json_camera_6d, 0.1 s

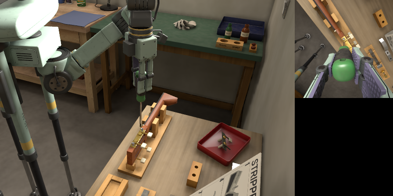R -20 -45 770, -2 84 54, 56 46 -69, 31. Base. Camera 689, 3 -82 -57
{"arm": {"position": [-0.020, -0.045, 0.770], "rotation": [0.829, -0.291, 0.477, 0.559, 0.456, -0.693], "gripper": 0.031}, "base": [0.000, 0.000, 0.000]}

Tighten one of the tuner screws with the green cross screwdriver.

{"arm": {"position": [-0.014, -0.042, 0.777], "rotation": [0.714, -0.368, 0.596, 0.700, 0.397, -0.593], "gripper": 0.022}, "base": [0.000, 0.000, 0.000]}
